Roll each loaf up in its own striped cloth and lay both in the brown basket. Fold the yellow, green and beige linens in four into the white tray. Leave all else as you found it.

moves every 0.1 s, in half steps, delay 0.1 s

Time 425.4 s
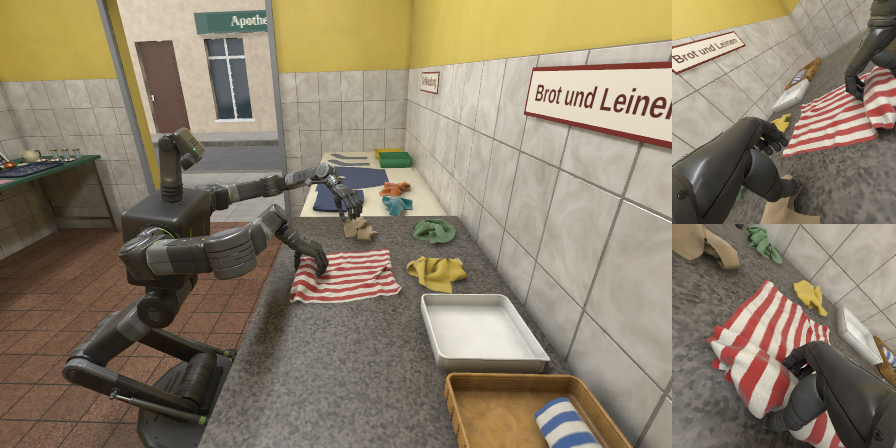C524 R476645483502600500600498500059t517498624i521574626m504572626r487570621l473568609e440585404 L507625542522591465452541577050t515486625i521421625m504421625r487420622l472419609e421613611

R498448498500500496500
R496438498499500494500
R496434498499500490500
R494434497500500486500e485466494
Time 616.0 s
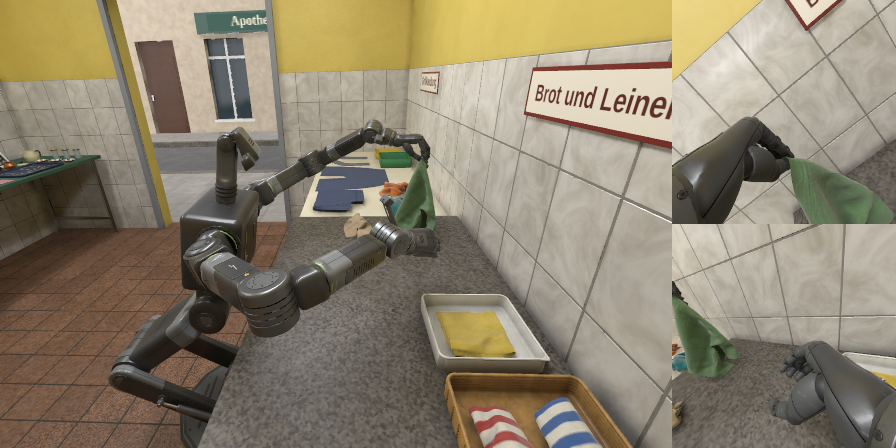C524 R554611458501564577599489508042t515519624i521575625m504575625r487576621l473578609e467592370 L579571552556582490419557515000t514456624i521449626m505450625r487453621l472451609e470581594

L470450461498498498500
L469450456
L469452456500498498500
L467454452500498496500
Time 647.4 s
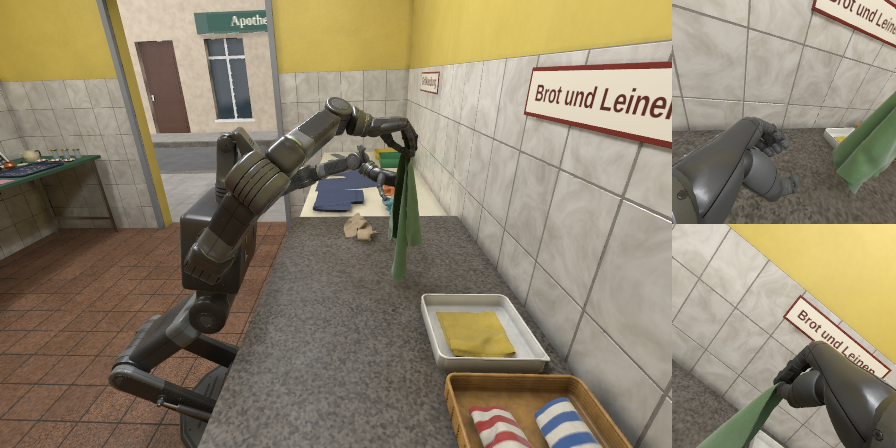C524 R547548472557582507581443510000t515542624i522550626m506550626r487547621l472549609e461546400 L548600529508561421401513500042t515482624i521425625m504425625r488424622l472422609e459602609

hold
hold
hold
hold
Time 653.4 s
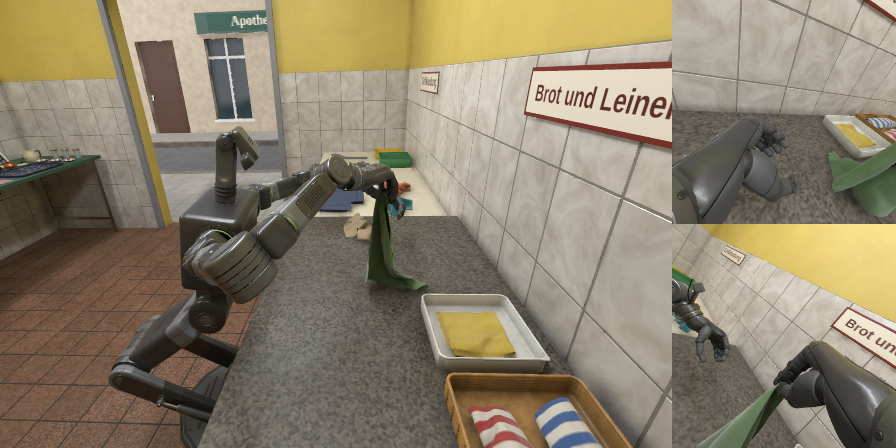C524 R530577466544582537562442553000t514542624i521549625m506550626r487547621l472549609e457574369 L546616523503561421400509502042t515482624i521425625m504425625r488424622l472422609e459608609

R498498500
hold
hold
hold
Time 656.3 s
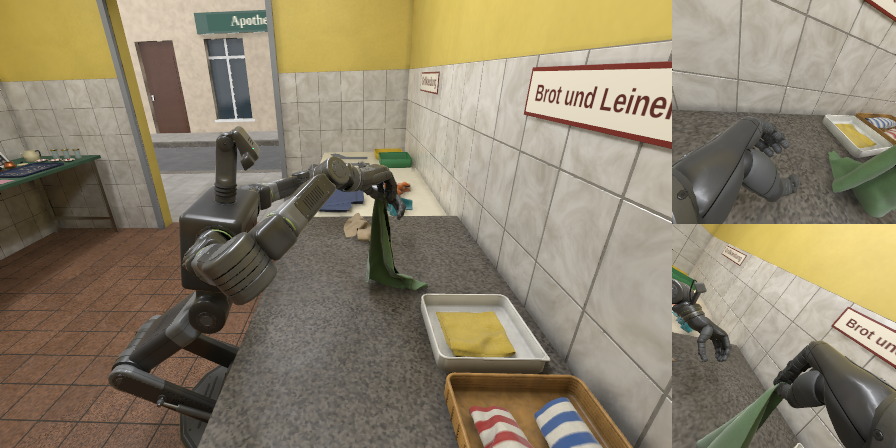C524 R530577466544582537562442553000t514542624i521549625m506550626r487547621l472549609e457574369 L546616524503561421400509502042t515482624i521425625m504425625r488424622l472422609e459608609

hold
hold
hold
hold
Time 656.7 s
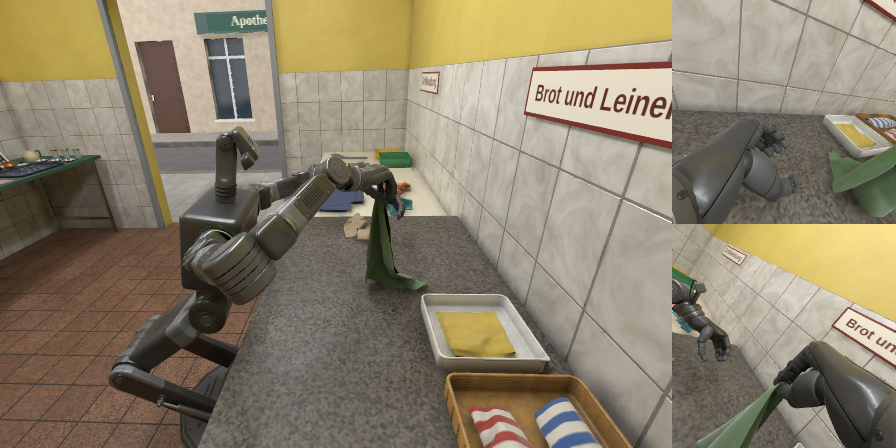C524 R530577466544582537562442553000t514542624i521549625m506550626r487547621l472549609e457574369 L546616524503561421400509502042t515482624i521425625m504425625r488424622l472422609e459608609

hold
R504480500500508500500 L498496500500498500500t500496500i500504500m500504500r500504500l500503500
R510458501502516502500 Li500502500m500501500l500504500
R514436504504524500500 L496494500498496502500t501485498i500507499m500504499e498490502
R516426504506530501500 L494494499498494502500t500498500i500502500m500502500
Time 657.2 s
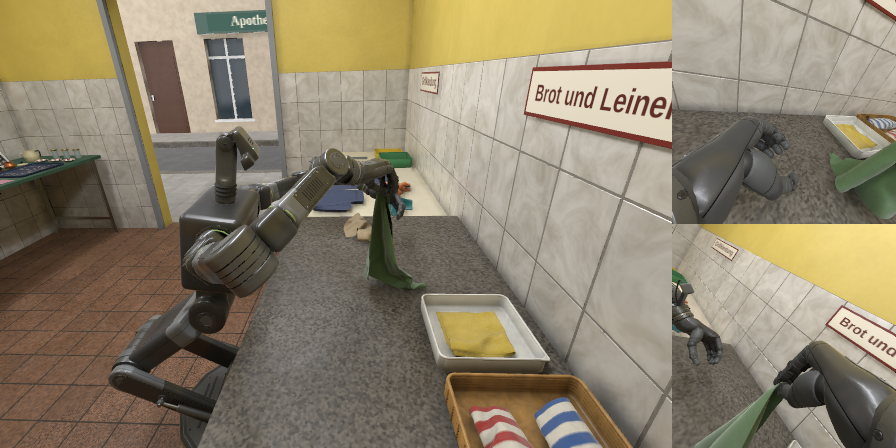C524 R533569466547582534568442545000t514542624i521549625m506550626r487547621l472549609e458569372 L546615524504560420400508501034t515476624i521428625m504427625r488428621l472425609e458607610

R516428504506532501500e501444542 L494492499498492500500t501491498i500505499m500504499
R514438504506532503500 L494496499498494500500t500506501i500498500m500500501
R510454501506532503500 L494494497498494502500i500498500
R506468501508530503500 L494494497498494502500i500497501
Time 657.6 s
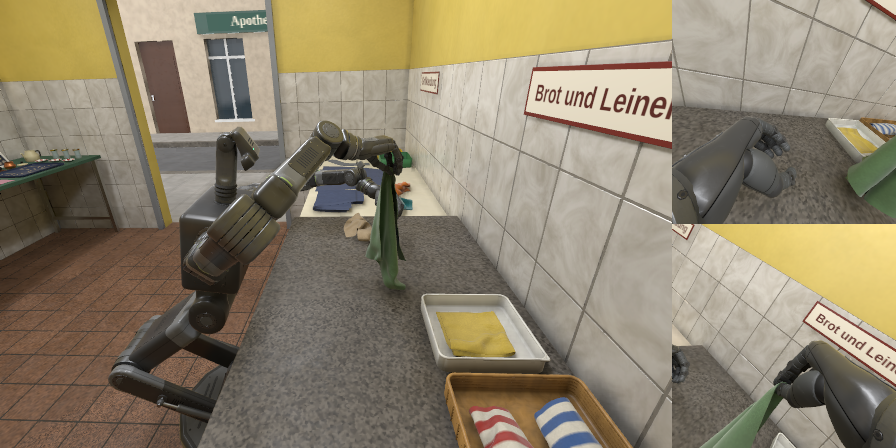C524 R536557467552581525578442525000t514542624i521549625m506550626r487547621l472549609e458558381 L545614524508559420400508496031t515475624i521429625m504429625r488428621l472426609e457606610

R502478498513528506500 L494494497498492502500i500499501
R500482498517528508500 L492494497498492500500
R500486498517526508500 L492492495498494500500
R500486498515526508500 L492494495498494502500
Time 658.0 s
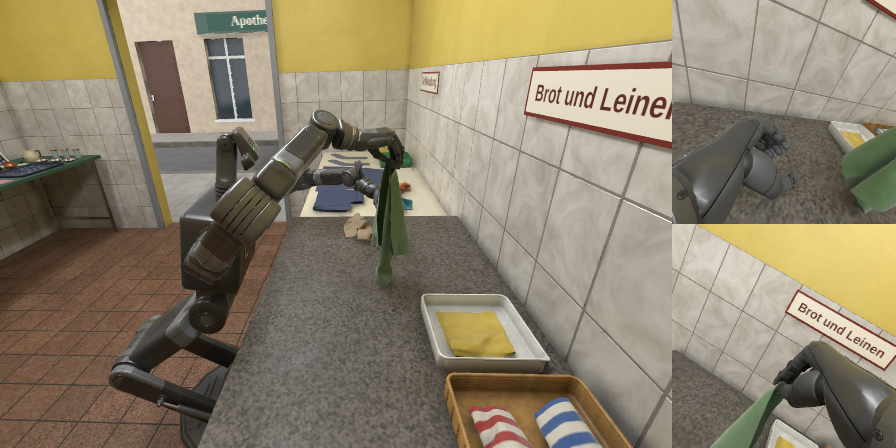C524 R537553466553582524584445503000t514542624i521549625m506550626r487547621l472549609e458553386 L544614523512558419401507490034t515478624i521428626m504429626r488428621l472426609e457605611

R500486498515526510500 L492494495498494502500
R500488498517526510500 L492492497498494500500
R498490498517528508500e515492524 L492492497498494500500
R498490496517528508500 L490492495498494502500
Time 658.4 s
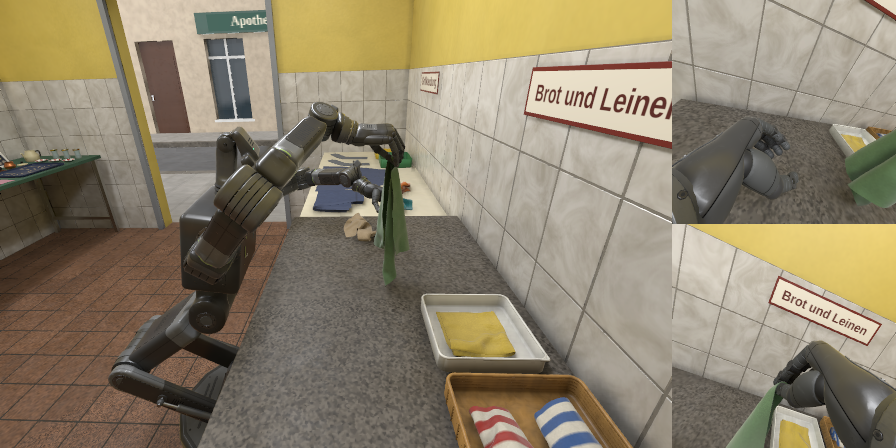C524 R537551466552582524585452479000t515542624i521550625m506550626r487547621l472549609e460550391 L543612523515556419401506486034t515478624i521428626m504429626r488428621l472426609e456605612

R500492496517526508500 L492494495498494502500
R498492496517526508500 L492494495498494502500
R498492498517526508500 L490492495498494500500
R498492498517528510500 L490492495498492500500
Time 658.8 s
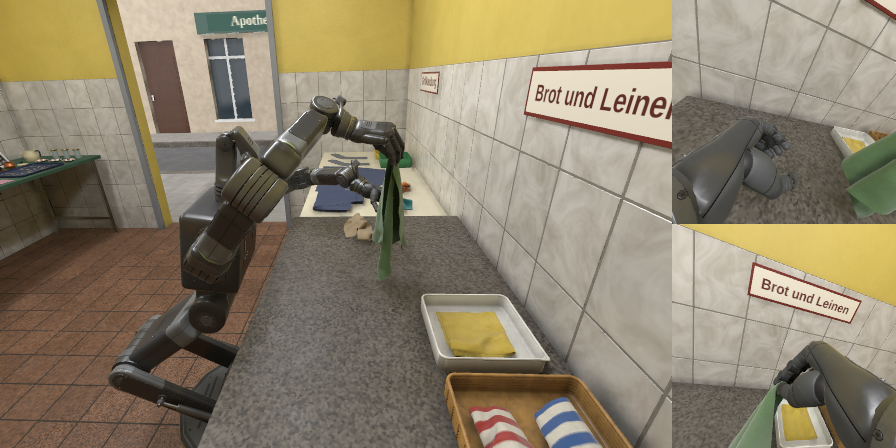C524 R538549466551582524582461457000t515542624i521550625m506550626r487547621l472549609e461547397 L542612522518555419402505481034t515478624i521428626m504429626r488428621l472426609e455604612

R498496496515528510500 L490492495498492502500
R498496496515526508500 L492492495498494502500
R498496496517526508500 L491492493498494500500
R496498496519526510500 L491494493498494500500
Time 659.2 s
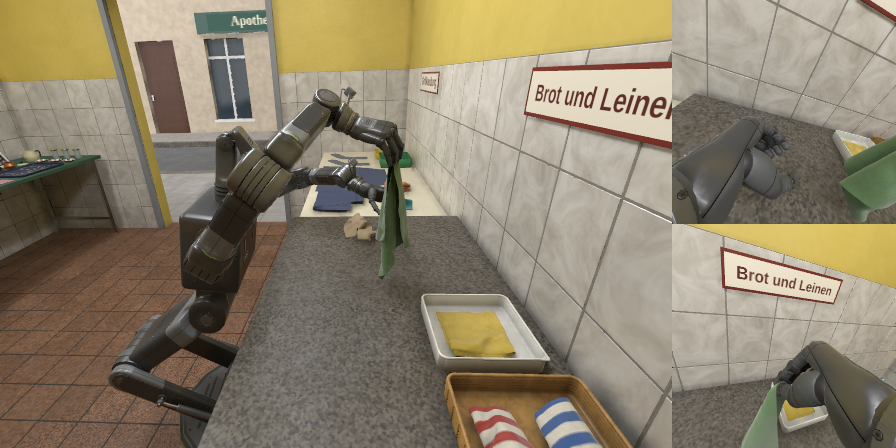C524 R538549465550583524574473438000t515542624i521550625m506549626r487547621l472549609e462545403 L541610521522554419403504476034t515478624i521428626m504429626r488428621l472426609e455604612

R496498496517526510500 L491494493498494500500
R498498496517526508500 L489492493498494500500
R498498498517526508500 L489490491498494500500
R498498496519526510500 L489492491498494500500
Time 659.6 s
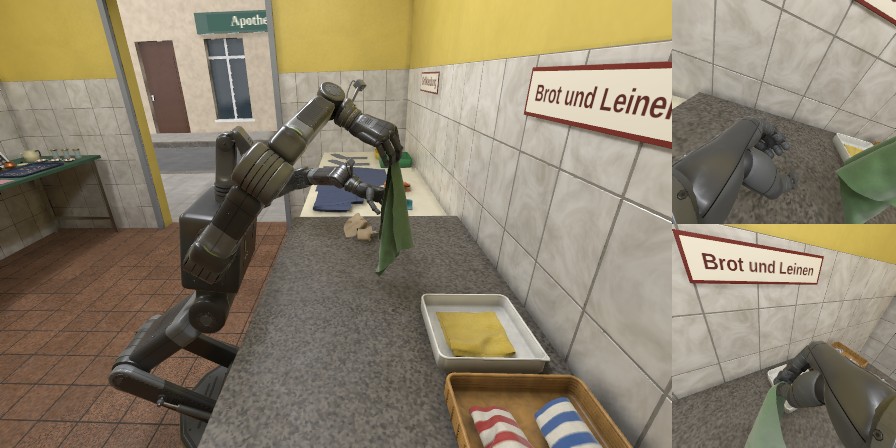C524 R538549465550583525561487422000t515542624i521550625m506550626r487547621l472549609e463543408 L539609520526553419404503471034t515478624i521428626m504429626r488428621l472426609e455604612

R498498496519524510500 L487492491498494500500
R496498496517524510500e497490528 L487492491498494500500
R496498496517526508500 L487490489498494500500
R496496496517526508500 L487490489498494500500
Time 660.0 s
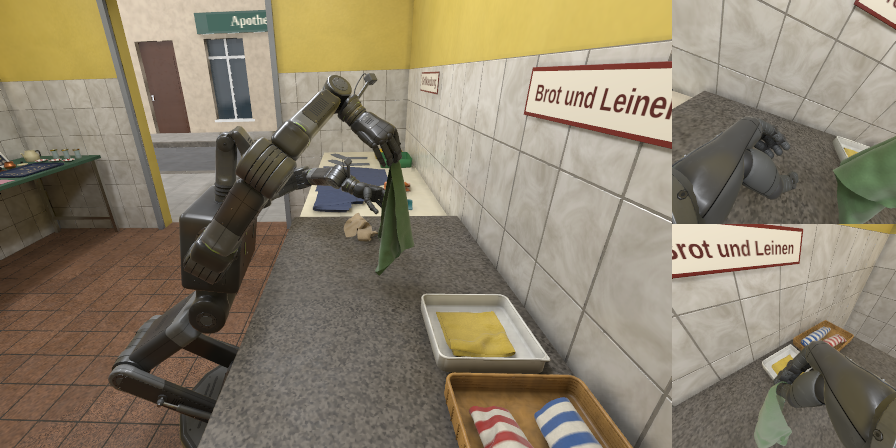C524 R538549465548583527546502411000t515542624i521550626m506549626r487547621l472549609e463541414 L537608518530551419406503467034t515478624i521428626m504429626r488428621l472426609e456604611

R499498494519526510500 L485490488498494500500
R498500496519526510500 L485492486498494500500e504492496
R498500496519526508500 L485492486498494500500
R496498496517526508500 L485492486498494500500
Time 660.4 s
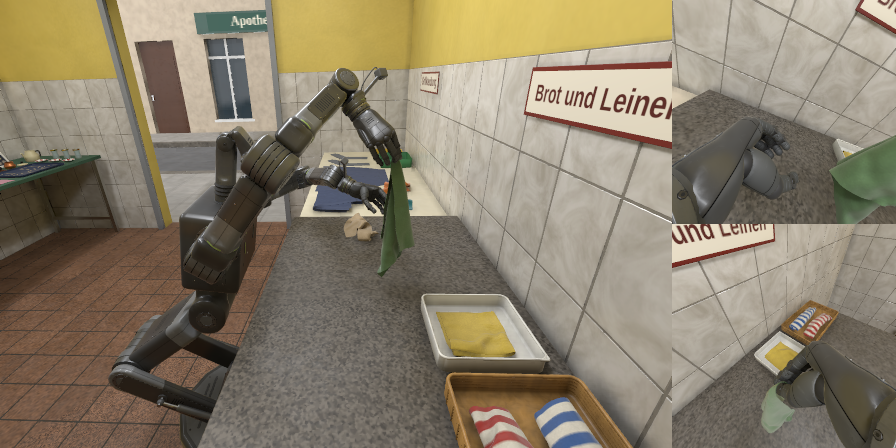C524 R538549464548583530528518406000t515542624i521550626m506550626r487547621l472549609e465541419 L535606516534550420407502462034t515478624i521428626m504429626r488428621l472426609e457603611

R497500494517526510500 L485492486498492500500
R498500496517524510500 L485490486498492500500
R499500494519524510500 L483490486498494500500
R498498496519526508500 L484490484498494500500
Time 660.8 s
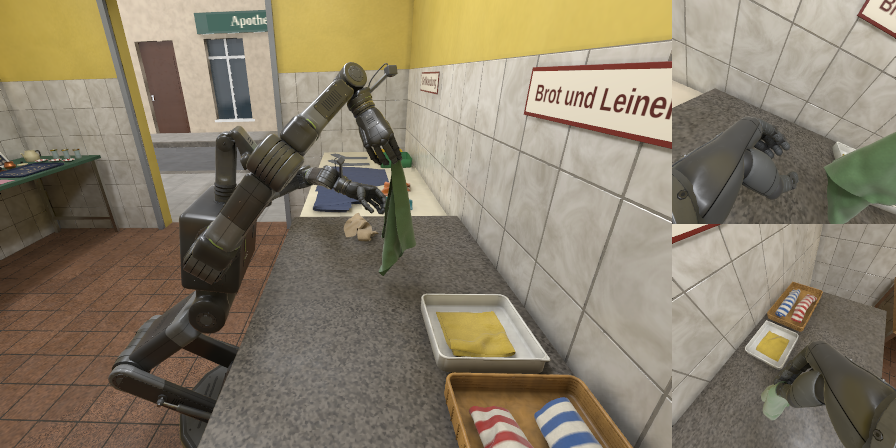C524 R538549464547582531508531405000t515542624i521550626m506550626r487547621l472549609e466542424 L532605514538548421410502457034t515478624i521428626m504429626r488428621l472426609e459603609

R497498494519526508500e501498526 L484490484498494500500
R496500496517526510500i497478489e493494531 L484490484498494500500
R497500494517526510500e490492533 L483490486498494500500
R496498496517524510500e490494535 L484490484498494500500
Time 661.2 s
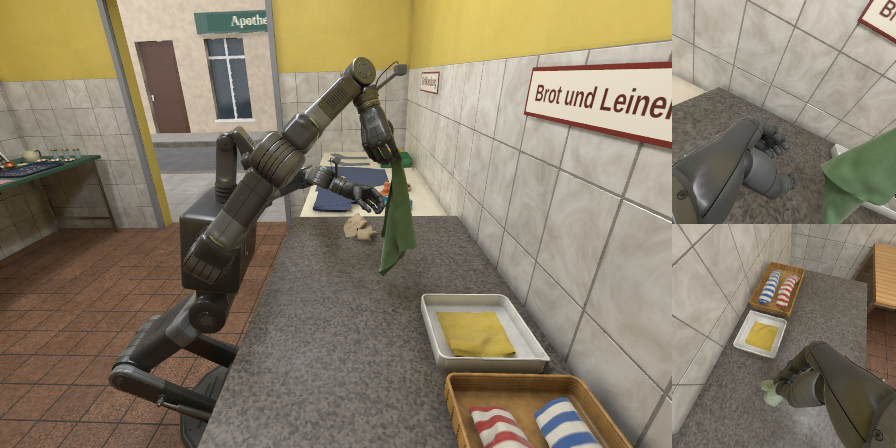C524 R538550463548581533487543411000t515542624i522550626m506550626r487547621l472549609e465541430 L529603511542547422412501453034t515478624i521428626m504429626r488428621l472426609e461602607

R498500496517524508500e492494533 L485492486498494500500
R498500496515522508500e493496531 L485492486498496500500
R496500496511516505500 L487494489498498500500
R496498496508510503500e498500520 L491496491498498500500
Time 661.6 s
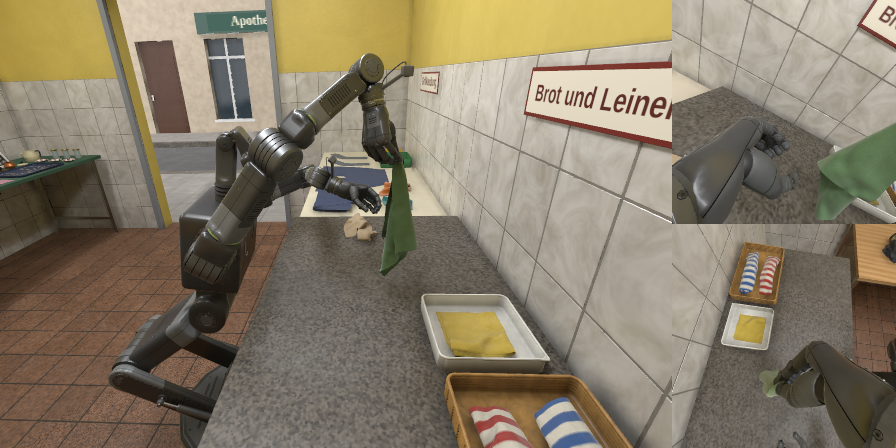C524 R538550463549580534472551419000t515542624i522550626m506550626r487547621l472549609e464540436 L527602508544546423413500450034t515478624i521428626m504429626r488428621l472426609e464601606

R498498496506506503500
hold
R496498498
hold
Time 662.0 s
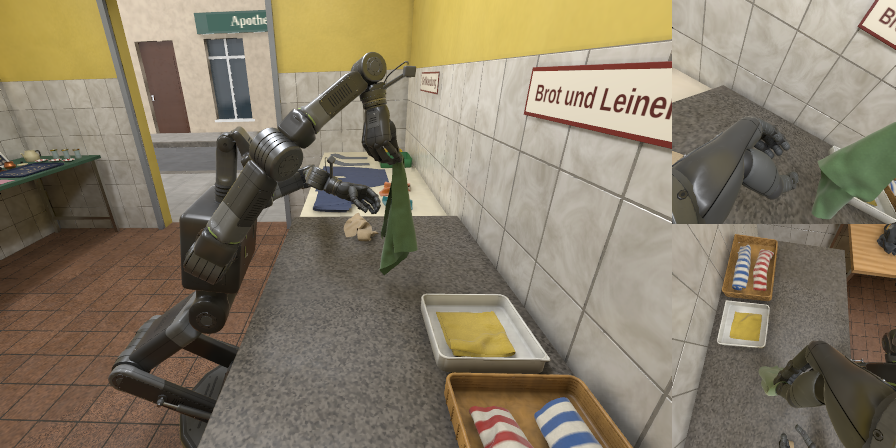C524 R538550463548580535469553421000t515542624i522550626m506550626r487547621l472549609e464540438 L526602508545545423414500450034t515478624i521428626m504429626r488428621l472426609e464601605

hold
hold
hold
R498500496
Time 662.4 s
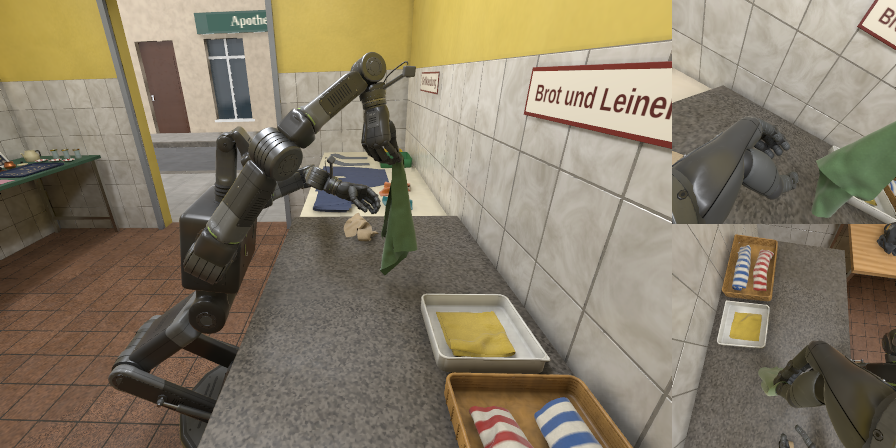C524 R538550463549580535469553421000t515542624i522550626m506550626r487547621l472549609e464540438 L526602508545545423413500450034t515478624i521428626m504429626r488428621l472426609e464601605

hold
R496498496 L498498496
hold
hold
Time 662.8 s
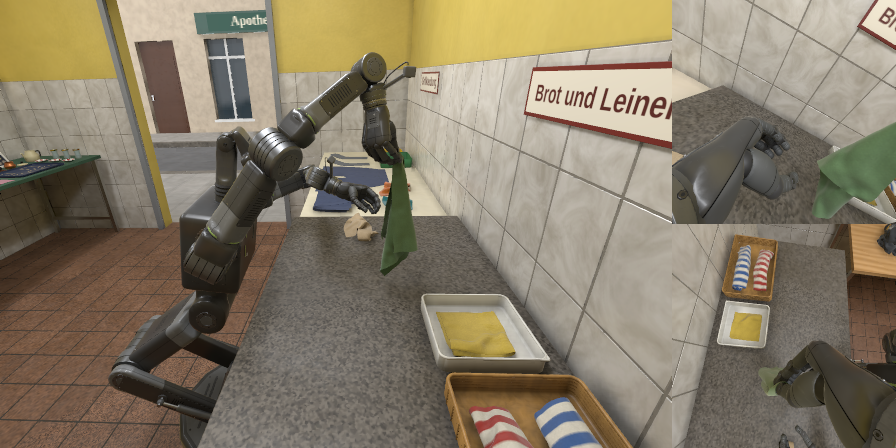C524 R538550463549580535469553421000t515542624i522550626m506550626r487547621l472549609e464540437 L526602508545545423413500450034t515478624i521428626m504429626r488428621l472426609e464601605

hold
hold
hold
hold
hold
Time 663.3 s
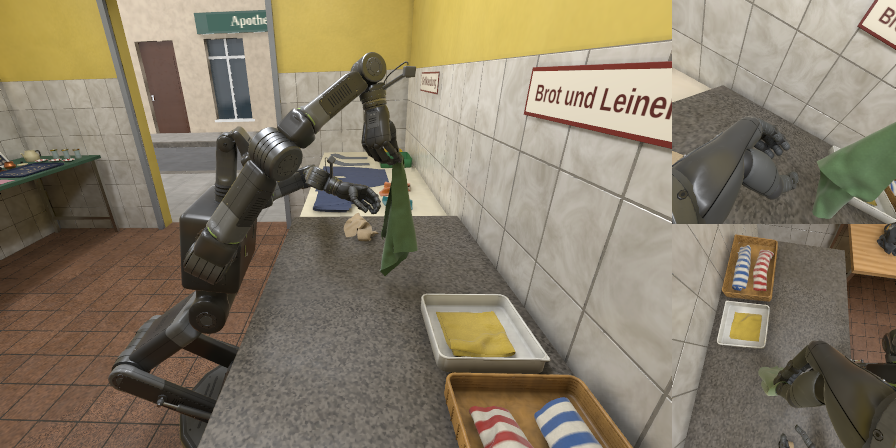C524 R538550463549580535469553421000t515542624i522550626m506550626r487547621l472549609e464540437 L526602508545545423413500450034t515478624i521428626m504429626r488428621l472426609e464601605

hold
hold
hold
L493498487502494500500
L486496476502488500500
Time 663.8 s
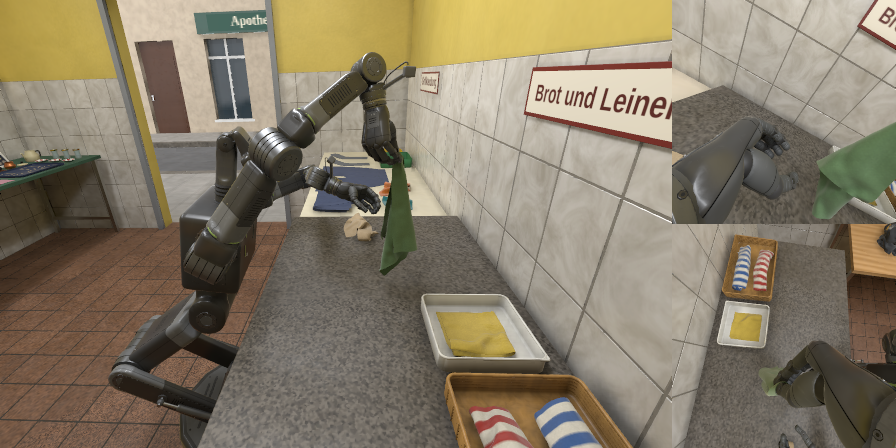C524 R538550463549580535469553421000t515542624i522550626m506550626r487547621l472549609e464540437 L526602507546546424414500448034t515478624i521428626m504429626r488428621l472426609e465601604

L480496462500484500500
L479496453500480500500e553472439
L477496451502478500500e557466424
L475494451502476500500
